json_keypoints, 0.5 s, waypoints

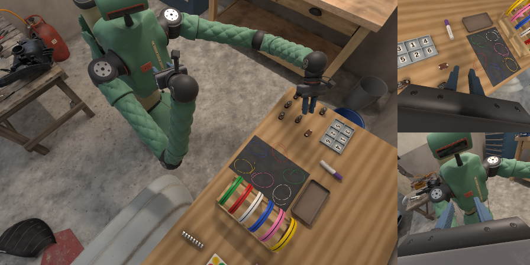R 434 -134 1189, -87 29 -39, 36 93 -10, 47. L 964 215 987, 47 -43 -77, -62 -78 6, 23. Base. Camera 908 -454 1779, -29 31 -91, 76 65 -2
{"right": {"points": [538.9, -168.8, 1236.1, 422.3, -164.6, 1192.4, 446.4, -102.5, 1185.6]}, "left": {"points": [907.2, 266.7, 1078.7, 950.7, 198.2, 987.8, 977.3, 231.8, 985.3]}, "base": [0.0, 0.0, 0.000]}

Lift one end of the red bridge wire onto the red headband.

{"right": {"points": [642.7, -115.2, 1186.5, 545.6, -55.4, 1140.0, 588.2, -30.4, 1115.7]}, "left": {"points": [921.6, 293.0, 1079.3, 985.1, 232.6, 995.6, 1003.6, 259.9, 996.5]}, "base": [0.0, -0.2, 0.000]}
